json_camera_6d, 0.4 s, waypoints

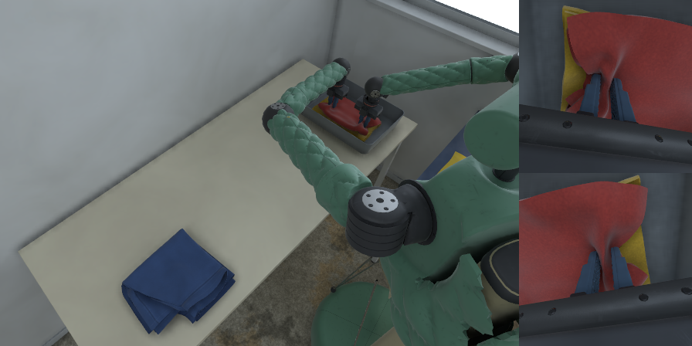R 479 -231 1623, 0 59 81, 71 57 -41, 17. L 353 -334 1699, 1 59 81, 70 57 -42, 16. Base. Camera 1219, -1 -59 -81
{"right": {"position": [0.479, -0.231, 1.623], "rotation": [0.706, -0.572, 0.417, 0.708, 0.572, -0.414], "gripper": 0.017}, "left": {"position": [0.353, -0.334, 1.699], "rotation": [0.711, -0.571, 0.410, 0.703, 0.571, -0.423], "gripper": 0.016}, "base": [0.000, 0.000, 0.000]}

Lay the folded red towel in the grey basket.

{"right": {"position": [0.485, -0.226, 1.621], "rotation": [0.706, -0.572, 0.418, 0.708, 0.566, -0.422], "gripper": 0.036}, "left": {"position": [0.348, -0.336, 1.703], "rotation": [0.705, -0.575, 0.415, 0.709, 0.569, -0.416], "gripper": 0.037}, "base": [0.000, 0.000, 0.000]}
